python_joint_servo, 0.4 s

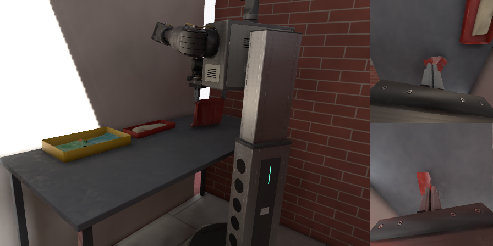R joints 101 29 -113 103 -69 6 60, 515 -213 202, -1 3 -100, -97 -24 0, 2. L joints 100 3 -108 104 -69 4 114, 456 18 202, 2 -4 -100, 97 24 1, 2. Torso joints 800. Base. Camera -906 758 448, 87 -43 -25, -43 -90 4
right.servo_j([1.760, 0.506, -1.965, 1.806, -1.211, 0.108, 1.039])
right.gripper.move(0.002)
left.servo_j([1.740, 0.058, -1.890, 1.811, -1.196, 0.070, 1.987])
left.gripper.move(0.002)
torso.move(0.800)
base.move(0.000, 0.000, 0.000)

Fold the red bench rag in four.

right.servo_j([1.924, 0.463, -1.988, 1.866, -1.210, 0.251, 1.041])
right.gripper.move(0.000)
left.servo_j([1.900, 0.099, -1.845, 1.991, -1.192, 0.181, 2.230])
left.gripper.move(0.000)
